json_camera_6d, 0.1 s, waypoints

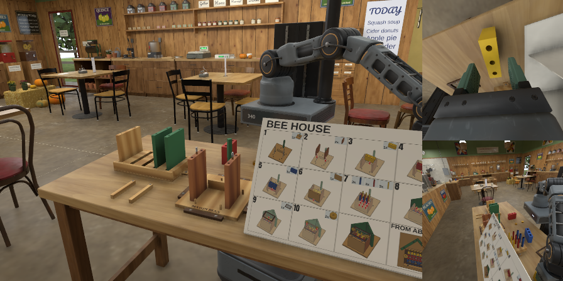R 554 97 780, 3 94 33, -53 29 -80, 56. Base. Camera 468, -3 -94 -33
{"arm": {"position": [0.554, 0.097, 0.780], "rotation": [0.848, 0.151, -0.508, -0.529, 0.291, -0.797], "gripper": 0.056}, "base": [0.000, 0.000, 0.000]}

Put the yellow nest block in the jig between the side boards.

{"arm": {"position": [0.555, 0.119, 0.788], "rotation": [0.848, 0.151, -0.508, -0.529, 0.291, -0.797], "gripper": 0.056}, "base": [0.000, 0.000, 0.000]}
